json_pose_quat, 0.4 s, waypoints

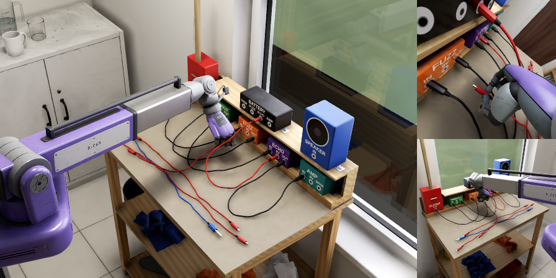R 701 299 888, 4 15 -99, 33 -94 -13, 0, tips 18 37 105, 19 55 103, 7 33 70, -8 29 64, -17 31 57. Base. Camera 221 -1122 2053, 22 76 -61, 96 -28 0
{"arm": {"position": [0.701, 0.299, 0.888], "rotation": [0.073, -0.983, -0.164, -0.032], "gripper": 0.000, "thumb": [0.018, 0.037, 0.105], "index": [0.019, 0.055, 0.103], "middle": [0.007, 0.033, 0.070], "ring": [-0.008, 0.029, 0.064], "little": [-0.017, 0.031, 0.057]}, "base": [0.000, 0.000, 0.000]}

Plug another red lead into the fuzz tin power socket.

{"arm": {"position": [0.727, 0.308, 0.885], "rotation": [0.076, -0.977, -0.193, -0.051], "gripper": 0.001, "thumb": [0.021, 0.060, 0.086], "index": [0.025, 0.033, 0.083], "middle": [0.007, 0.033, 0.071], "ring": [-0.008, 0.029, 0.063], "little": [-0.016, 0.031, 0.058]}}
